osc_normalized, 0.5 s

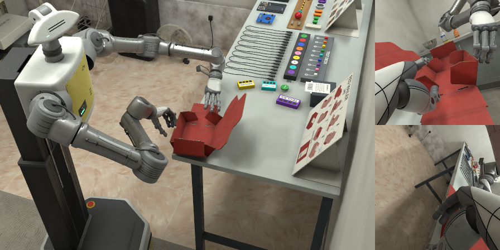R 394 192 860, 37 -10 -93, 25 97 0, 47, tips 13 19 134, 25 82 136, 7 82 136, -12 83 131. L 555 354 855, -19 -45 -87, -17 89 -42, 71, tips 24 -76 115, 36 -158 101, 6 -168 108, -25 -162 98. Base. Camera 741 -1289 2240, -13 73 -67, 99 13 -4

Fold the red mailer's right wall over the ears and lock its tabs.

[0.038, 0.000, -0.004, -0.001, 0.001, -0.007, 0.10, 0.000, 0.000, 0.000, 0.000, 0.000, 0.000, 0.000, 0.000, 0.000, 0.000, 0.000, 0.000, -0.072, 0.023, -0.101, 0.000, 0.000, 0.007, -0.36, 0.000, 0.000, 0.000, 0.000, 0.000, 0.000, 0.000, 0.000, 0.000, 0.000, 0.000, 0.000, 0.000, 0.000, 0.000]
